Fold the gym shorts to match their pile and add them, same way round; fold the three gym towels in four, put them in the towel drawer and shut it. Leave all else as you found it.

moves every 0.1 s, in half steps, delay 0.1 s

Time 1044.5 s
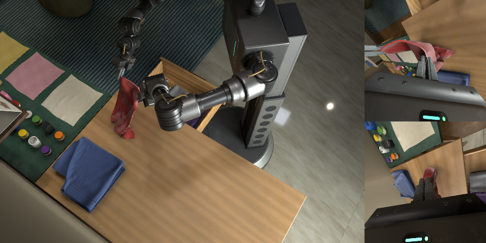C563 R409869504459583463561555557003e461802587 L438869471451584521526538411004e482779402

R514436511483522491500 L496434489495510507500
R516434511484522489500 L498436489495510507500e512446486
R518434511484524489500 L496434487495510505500
R519432509484524489500 L498432488495510505500
R519434509483522491500 L498432489497510506500
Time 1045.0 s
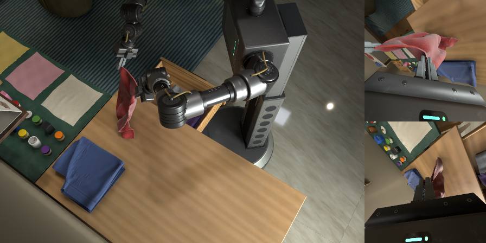C563 R414852507458581459575556535003e462796594 L437851468448583522516535408004e486766398

R519432509483522491500 L496432489497510508500
R519434509484522489500 L495434491495510505500
R519432509484522489500 L495432493495510505500e520450489
R519434507485520491500 L495432493497510506500e522452489
R515432507489518494500e500448510 L495434493499508506500e525458486
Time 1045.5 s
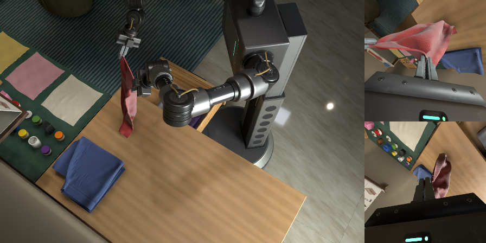C563 R419834510456578456584553511003e462789598 L436834465446580524506532406004e491754394

R515434507491516492500e500428510 L495434493499508506500e515478492
R515434505491516492500e504420511 L495434493499508506500e522464491
R517434505491516494500e508422511 L495434493499508504500
R517434507491514494500e511428510 L497434495499508504500
R517432507491514494500e511438508 L496432497499506506500
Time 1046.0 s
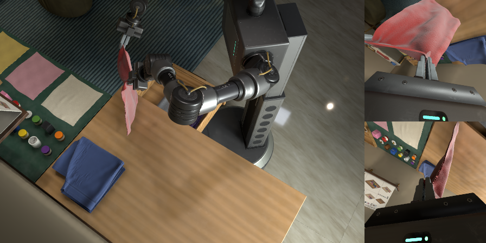C563 R423817511454577456587549495003e464770601 L434817464444578528498532405004e497744391

R515432505491514492500e513436506 L494432497497506506500
R514438502491514492500e515438505 L495438495497506504500
R512444502493514495500e512450500 L495444495499506504500
R510458502494510497500e510468504 L496458497499506504500
R508468501496506497500 L496470497
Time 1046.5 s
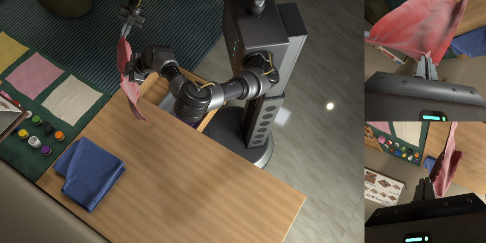C563 R426802512453576456588544482003e467756602 L433801463442576530492531405004e502737390

R504484503496504497500 L498486500
hold
hold
hold
L502500498
